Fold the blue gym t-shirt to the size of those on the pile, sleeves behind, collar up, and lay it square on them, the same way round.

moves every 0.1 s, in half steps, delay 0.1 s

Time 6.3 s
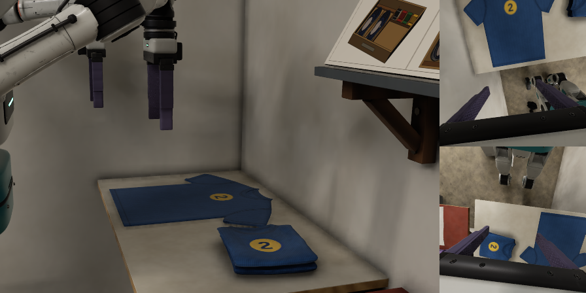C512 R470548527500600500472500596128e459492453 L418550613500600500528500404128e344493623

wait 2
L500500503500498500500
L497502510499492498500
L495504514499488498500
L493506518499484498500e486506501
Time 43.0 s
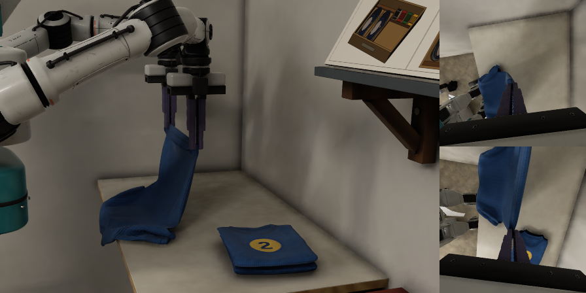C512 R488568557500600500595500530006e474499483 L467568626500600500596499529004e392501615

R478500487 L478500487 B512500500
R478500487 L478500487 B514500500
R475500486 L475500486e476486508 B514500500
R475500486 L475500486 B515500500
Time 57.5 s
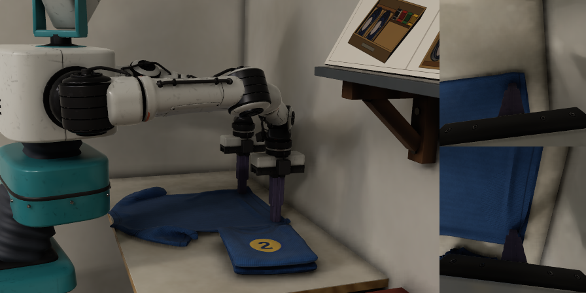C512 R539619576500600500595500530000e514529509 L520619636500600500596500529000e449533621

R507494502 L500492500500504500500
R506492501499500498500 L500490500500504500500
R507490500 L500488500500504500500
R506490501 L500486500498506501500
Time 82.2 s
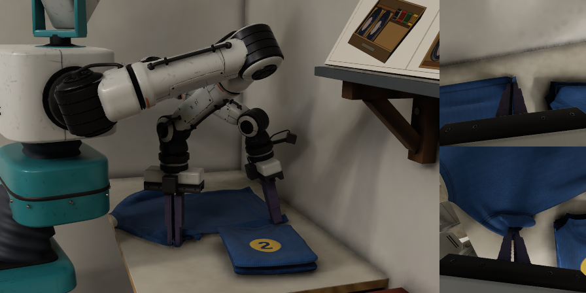C512 R477620539501600500598499481006e518511493 L540620577526596507527500404005e459530602

Re518574470
Re515578467
Re510576470
Re504574475
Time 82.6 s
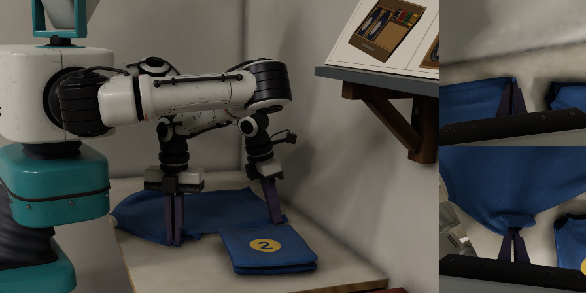C512 R477620539501600500598499481006e522526486 L540620577526596507527500404005e459530602

Re501572474
R500502500500502500500e499554481 L498508504
R499498498500506500500e498520494 L498506504
R496494498500508500495e498504501 L498504504500498503500
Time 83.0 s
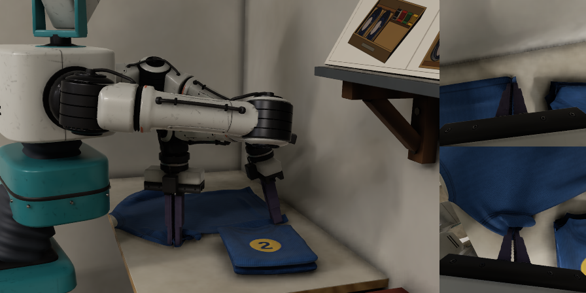C512 R477620539500600500598500480006e522540481 L540620577526596507527500404005e459530602

R494488499500508500500e502496499 L498504504
R493486500500510500500 L497502502
R493486500500510500500 L497500502
R493486500500510500500 L498498504
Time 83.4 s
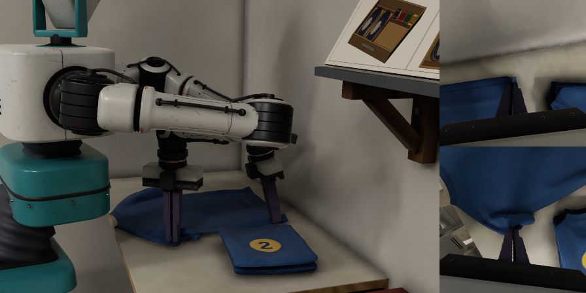C512 R475618539500600500597500474004e522539481 L540619577525597507528500404005e459529602

R493484500500512500500 L500496503
R492482499501514502500 L500494503
R490480500501516502500 L498494501
R488478501498518501500 L500494503
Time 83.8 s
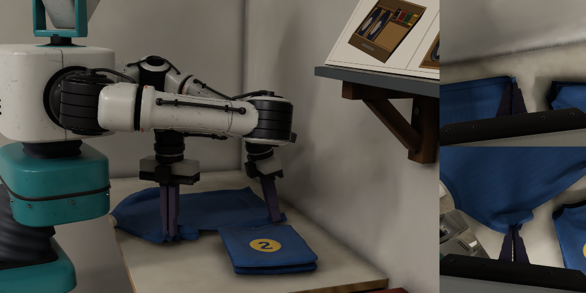C512 R474614539500600500594500465004e522538482 L539619578524597507528500404004e458529603

R485478503498520501500 L500492503
R485478506500524500500 L500492503
R484476509500526500500 L498494504
R482474513500526500500 L498494507
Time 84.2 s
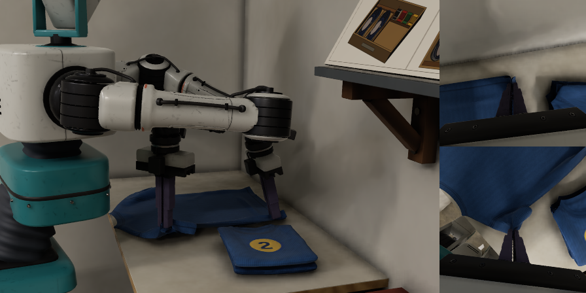C512 R471609540500600500587501451004e522537484 L539617578524597507528500404004e458528604

R482476516500526500500 L499492508500498500495
R486476518498526501500 L499492508
R488478521497528502500 L498494507
R489478525496528505500 L499494508
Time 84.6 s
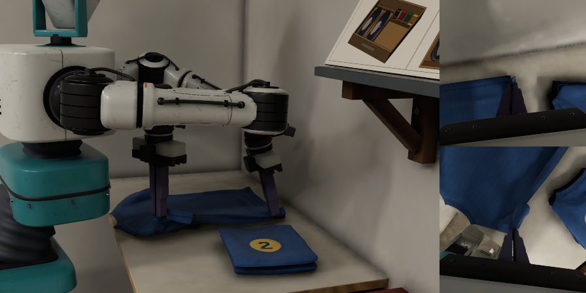C512 R467604543499600500575500434004e521535490 L539615580524597508529500404004e457527605

R488478531496530508500 L497494510
R489478535496530508500 L497494512
R487480539496530508500 L496494515
R485480543496530508500 L496494515
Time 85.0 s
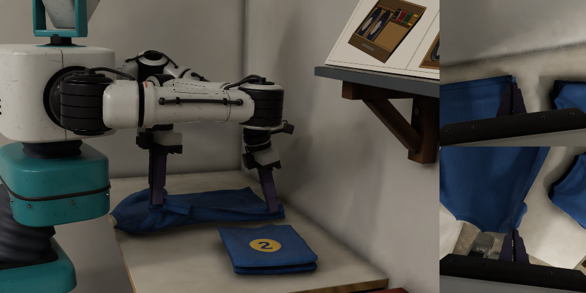C512 R465599549494600497558501419004e519533496 L538614582524597508529500404003e457526607

R484482546494530509500 L495496514
R484486546495530511500 L496496515
R486492545497530510500 L498498514
R488498544499528506500 L497500512
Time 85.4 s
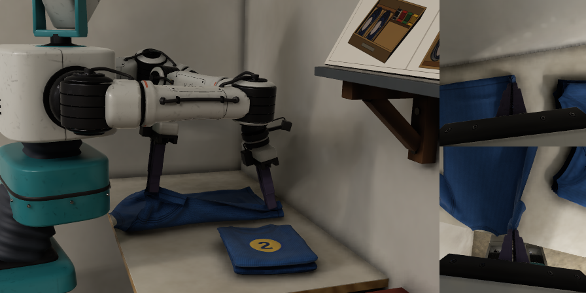C512 R461595559486599495538501408004e517533504 L537613585524597508529500404003e455525610

R488502544503526500500 L497502512
R486506545506522498500 L497502512
R486510545507520500500 L497502512
R488516544507520500500 L497504512
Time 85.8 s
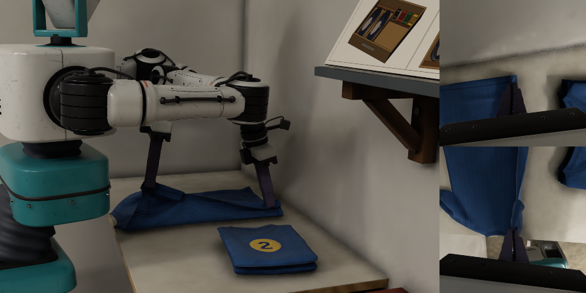C512 R458595569484599499519502402004e514533510 L536613588524597508529500404003e454525612

R488518541506520498500 L495506511
R487518539506520498500 L495506511
R487520537508520497500 L497504510
R491520531506518498500 L499504508
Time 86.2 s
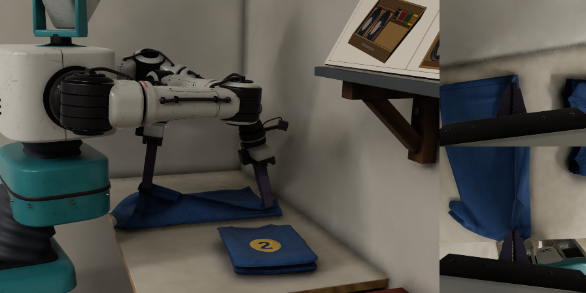C512 R455599579485599506504506400004e510535515 L535614591524597508529500404003e453525614

R492520526506516498500 L498504507
R494520522506514498500 L498506507
R493520520506512498500 L499506506
R496520518504510499500 L499504506e500496500
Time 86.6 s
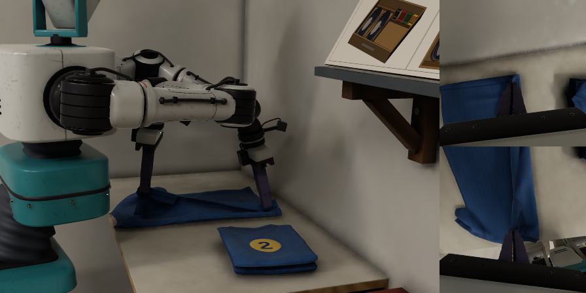C512 R453603585488599512492511401004e508537518 L535615592524597508529500404003e453526615

R496520515504510499500 L499504506
R495522514503510498500 L500504503
R495522514503508498500 L498506504
R497522512504508499500 L499504506
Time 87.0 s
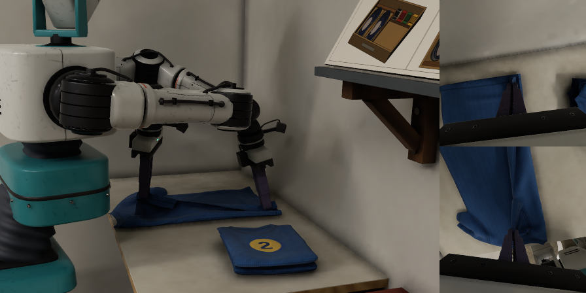C512 R452608588490598515484514402004e506539520 L535616593524597508529500404003e453525615

R499522508504508499500 L500504503
R498520507503506498500 L501504502
R498518507503506498500 L500506503
R498518504502506499500
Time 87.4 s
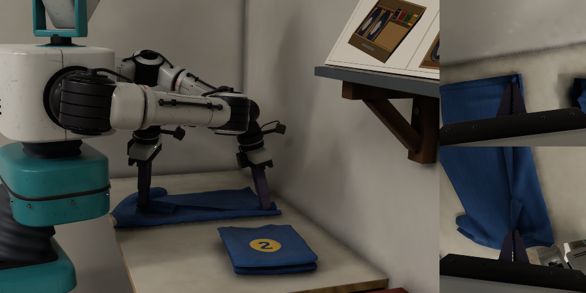C512 R452613591492598518479516404004e505541521 L534617594524597508529500404003e452526615

R498518504503506500500 L500504500
R500512503 L500504500
hold
hold
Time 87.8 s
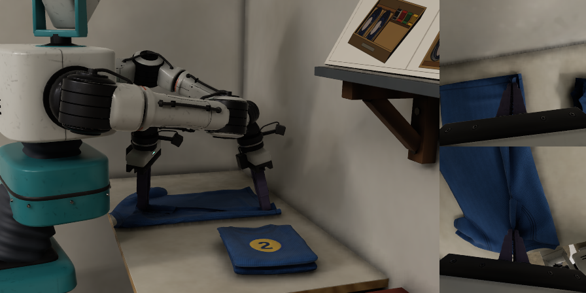C512 R452616591494598520475518405004e505543521 L534618594524597508529500404003e452526615

R500494497 L502498499
R502486493
R503482490 L502496496
R503482490499502498500e504480499 L502496496
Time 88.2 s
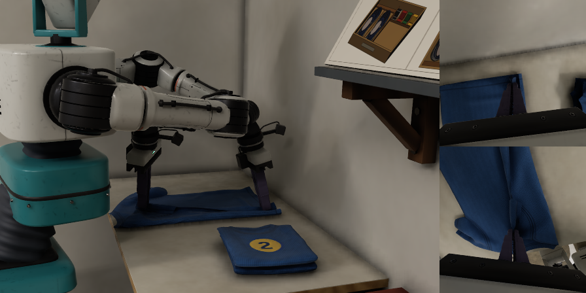C512 R452615591494598520476518405004e505542520 L534617594524597508529500404003e452526615

R503480488 L502494496500502500500
R504478485 L502494496
R505478484 L504494495
R507478482 L504494495
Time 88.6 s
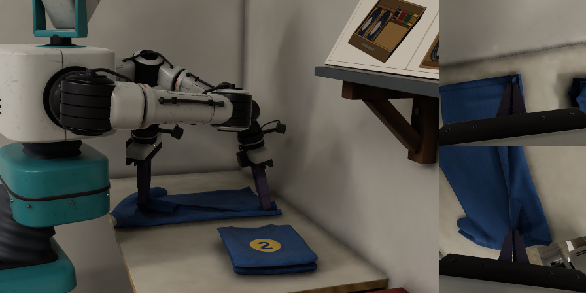C512 R453610588495598520475518405004e507539519 L535616593524597507528500404003e453526615

R506478481 L502494493
R506478478 L503494490
R509476471 L503494488
R511474465 L503496488
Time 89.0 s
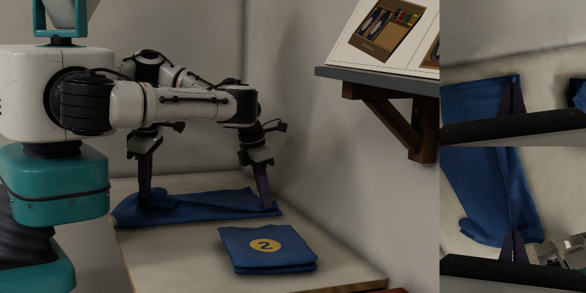C512 R454605584494598520475518405004e510536516 L535615592524597507528500404003e453525614

R512474462 L505496486
R512476459 L507496485
R511480465 L504496485
R507486472 L502498489
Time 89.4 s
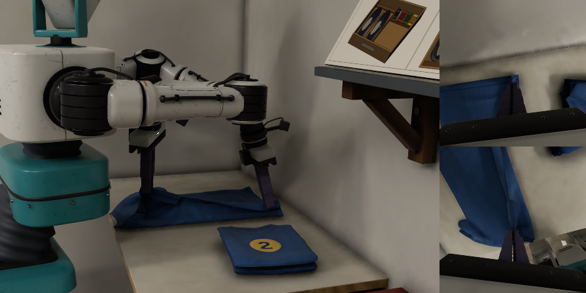C512 R457600575495598520475518405004e514533509 L536614589524597507528500404003e454525612

R503496488
R500504500
R497514512 L500504503
R494522519 L498504507
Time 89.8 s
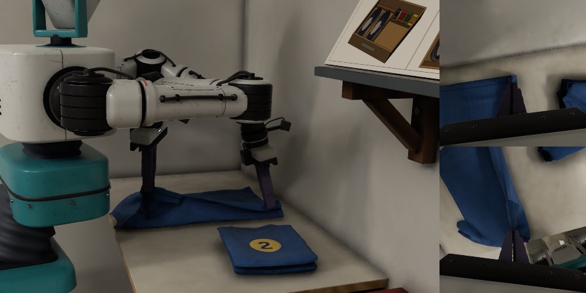C512 R458598572494598520475518405004e515532506 L537613587524597507528500404003e455525611

R492526523 L499504508
R492526523 L499506508
R494526522 L498506507
R493526520 L498504504
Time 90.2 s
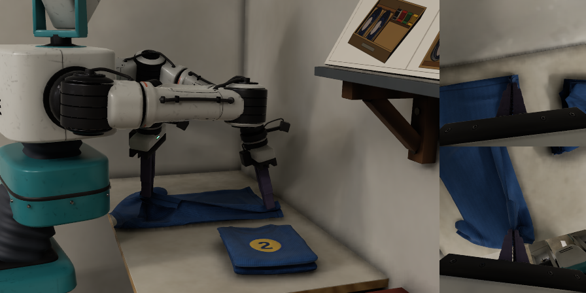C512 R456604577494598520475518405004e513535510 L536615589524597507528500404003e454526612

R494524519 L498504504
R495524516 L498506504
R493524515 L501506504
R495522514 L501506504
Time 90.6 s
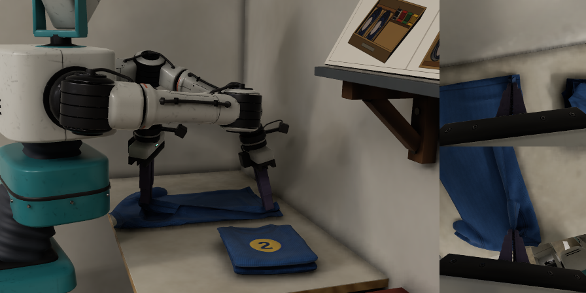C512 R455609581494598520475518405004e511539514 L536616590524597507528500404003e454526613

R497520512 L500504503e498498501
R497520512 L500504503e497498502
R495518511 L498504501e498498501
R497516510 L498504501e502500499
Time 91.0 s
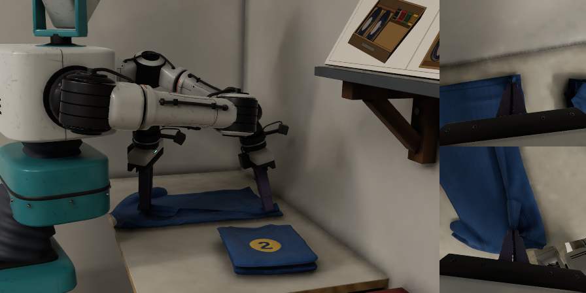C512 R454614584494598520475518405004e509541516 L536617591524597507528500404003e454526613

L501502502
hold
R500500500
hold
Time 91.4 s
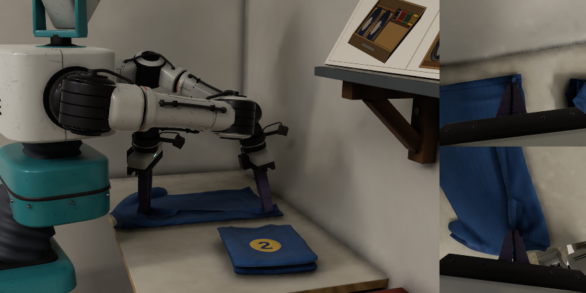C512 R453616585494598520475518405004e508543517 L536617591524597507528500404003e454527613

R500500500500500500510 L500500500499500498510
R501500502500500500506 L500500503499500498506
R500500503500500500515 L499500506500500500515
R501502504 L499500506
R501502504500500500517 L498500504500500500515
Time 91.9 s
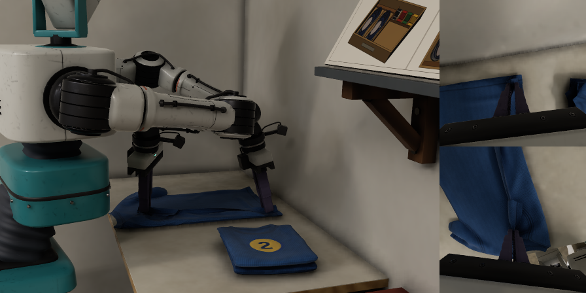C512 R453616585495598520475518405011e508543517 L535617591525597507528500404013e453526614

R501500504 L498500504
R502500506500500500516 L499498506500500500512
R502500506 L498500507
R502502506 L498500507
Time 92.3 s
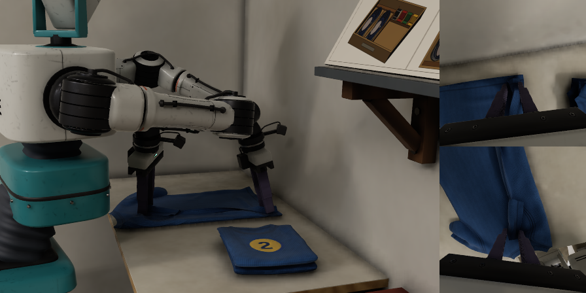C512 R454616586495598520475518405030e508543517 L535617592525597507528500404030e453526614

R502502506 L498502507
R502502506 L499502506
R502502509 L499502506
R502502509 L499500508
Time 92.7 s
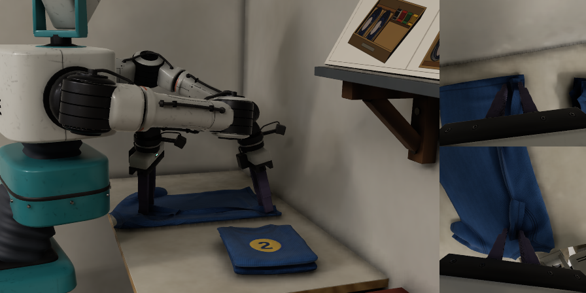C512 R454617588495598520475518405030e507543518 L535617594525597507528500404030e452526615

R502500509 L497500510
R503500510 L497502510
R503500515 L497502510
R503500515 L497500512
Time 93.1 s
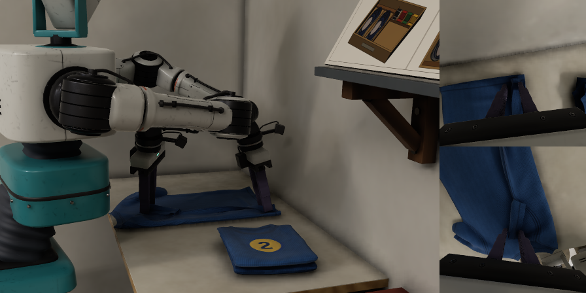C512 R455617590495598520475518405030e506543519 L534617596525597507528500404030e452527617

R505500516 L496500515
R505500516 L496500515
R505502516 L495500514
R503502518 L496500515
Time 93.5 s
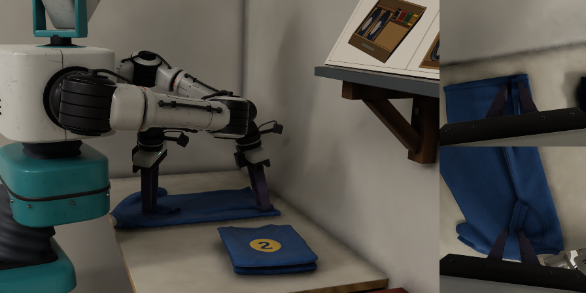C512 R456617593495598520475518405030e505543521 L533618599525597507528500404030e450527619

R503500518 L497500517
R505500516 L495502516
R505500514 L495500514e495492506
R504500512 L495500514
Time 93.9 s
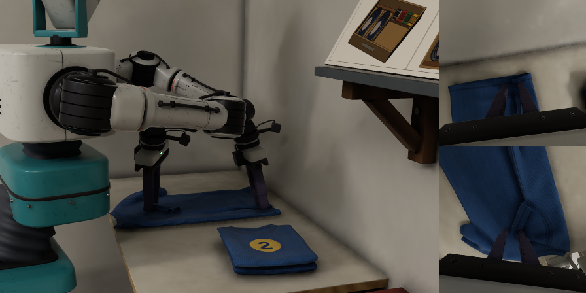C512 R456617597494598520475518405030e503543523 L532618602525597507528500404030e449527621

R502500509 L495500514
R502500509 L497500512
R502496506 L498498511
R502492503 L497494510
